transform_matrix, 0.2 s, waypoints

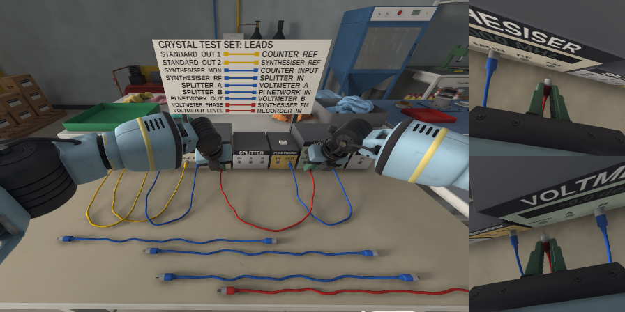R 685 -278 48, 42 12 -90, 0 -99 -14, 13. L 686 49 49, 42 -13 -90, -1 -99 14, 13. Base. Head 0 37. Camera 225 0 446, 80 0 -60, 0 -100 0
right matrix: 0.905 0.000 0.424 0.685 -0.058 -0.991 0.123 -0.278 0.421 -0.136 -0.897 0.048; gripper: 0.013
left matrix: 0.908 -0.011 0.419 0.686 0.048 -0.990 -0.131 0.049 0.416 0.139 -0.898 0.049; gripper: 0.013
base: 0.000 0.000 0.000
head: -0.002 0.640

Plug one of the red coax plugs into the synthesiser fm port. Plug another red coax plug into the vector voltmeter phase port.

right matrix: 0.905 -0.001 0.425 0.694 -0.059 -0.991 0.123 -0.280 0.421 -0.136 -0.897 0.048; gripper: 0.000
left matrix: 0.907 -0.020 0.420 0.696 0.040 -0.990 -0.134 0.050 0.418 0.138 -0.898 0.048; gripper: 0.000
head: 0.000 0.642
